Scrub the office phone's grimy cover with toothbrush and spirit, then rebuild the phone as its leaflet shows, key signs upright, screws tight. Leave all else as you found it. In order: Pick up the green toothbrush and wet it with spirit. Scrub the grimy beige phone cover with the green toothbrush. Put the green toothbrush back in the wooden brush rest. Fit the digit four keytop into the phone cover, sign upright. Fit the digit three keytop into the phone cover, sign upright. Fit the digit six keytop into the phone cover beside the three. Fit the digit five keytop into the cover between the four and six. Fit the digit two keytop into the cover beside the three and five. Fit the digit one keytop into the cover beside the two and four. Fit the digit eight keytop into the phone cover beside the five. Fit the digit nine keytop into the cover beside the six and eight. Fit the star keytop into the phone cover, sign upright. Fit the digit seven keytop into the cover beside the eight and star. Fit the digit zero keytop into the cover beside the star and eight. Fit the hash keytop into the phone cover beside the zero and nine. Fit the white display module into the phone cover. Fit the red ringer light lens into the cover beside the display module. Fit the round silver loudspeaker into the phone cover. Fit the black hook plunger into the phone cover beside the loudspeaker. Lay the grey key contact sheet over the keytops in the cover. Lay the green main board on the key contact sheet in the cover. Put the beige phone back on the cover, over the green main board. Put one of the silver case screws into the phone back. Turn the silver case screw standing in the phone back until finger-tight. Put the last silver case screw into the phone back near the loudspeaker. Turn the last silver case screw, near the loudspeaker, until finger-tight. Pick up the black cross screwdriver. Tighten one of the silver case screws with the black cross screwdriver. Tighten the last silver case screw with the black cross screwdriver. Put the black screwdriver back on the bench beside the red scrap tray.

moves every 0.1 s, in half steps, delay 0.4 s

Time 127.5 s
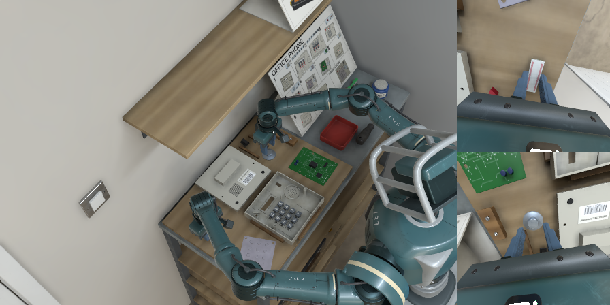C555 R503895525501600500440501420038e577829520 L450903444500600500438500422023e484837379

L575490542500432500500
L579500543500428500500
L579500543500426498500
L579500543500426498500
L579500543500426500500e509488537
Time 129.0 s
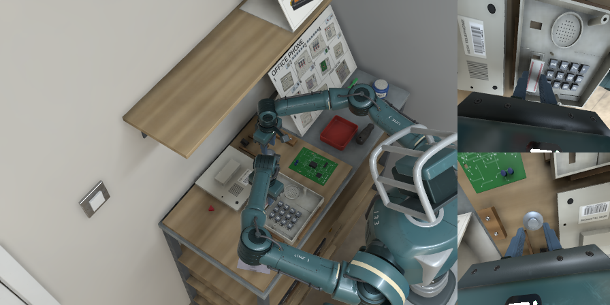C555 R503895525501600500440501420038e577828520 L500897472500600500579499438023e490827399

L498506502
L497512504498500500500
L498512502
L498508500
L500506500
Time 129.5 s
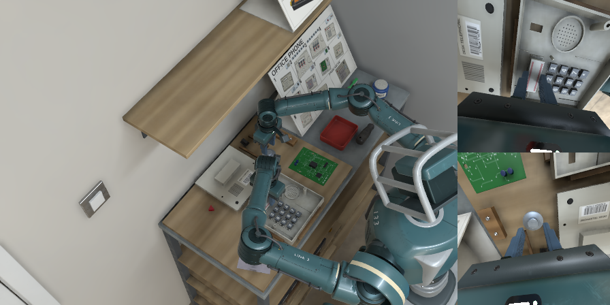C555 R503895525501600500440501420038e577828520 L500898472500600500580499440023e490828399

L500504500
L498502500
L498502498
L500502500
hold
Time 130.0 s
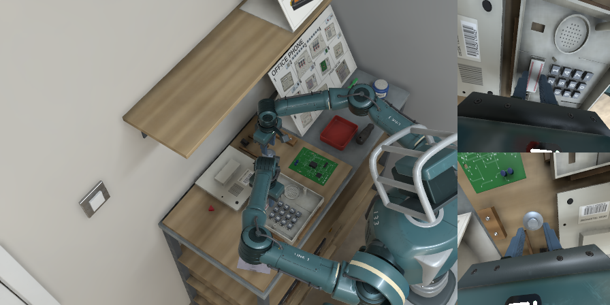C555 R503895525501600500440501420038e577828520 L500901472501600499580499440023e490829400

L501502504
L503502505500500500500
L502502502
L500502500
L498502498
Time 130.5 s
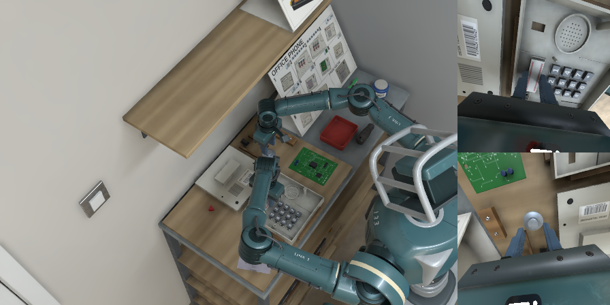C555 R503895525501600500440501420038e577828520 L500901472500600499580499440023e490829400

L498504500
hold
hold
L500500500
hold
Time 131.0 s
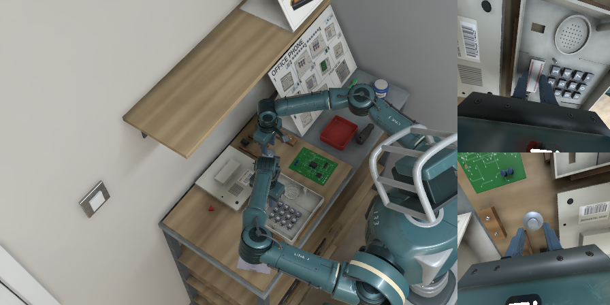C555 R503895525501600500440501420038e577828520 L500901473500600499580499440023e490830401

hold
L500500500500500500510
L500500500500500500507
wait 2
L498490500500498500500
L496472499502496500500
L482460498504486503500
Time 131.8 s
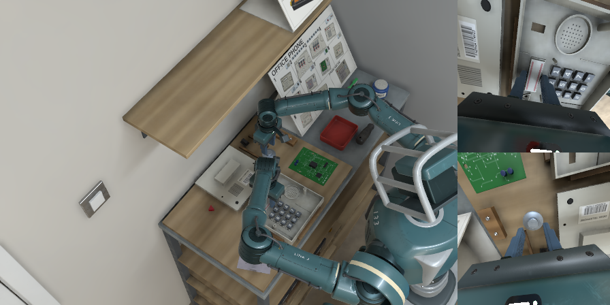C555 R503895525501600500440501420038e577828520 L500902473500600499580499440030e490830401

L456460497507468506500
L431472498513452507500
L417488497517442506500
L409498495520436504500
L405500494522432505500
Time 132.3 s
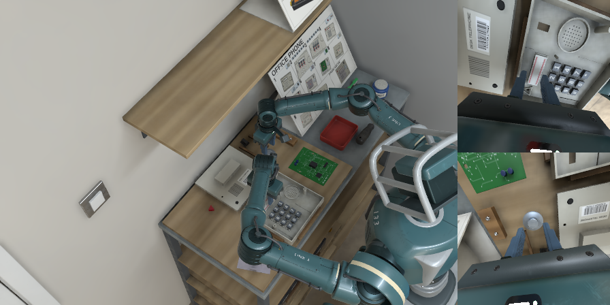C555 R503895525501600500440501420038e577828520 L497896472499600501585501447030e490827399

L405502496522432503500e494500472
L409502497523436499500e495504476
L411500498525438499500
L413502494525440497500
L429506495521452496500
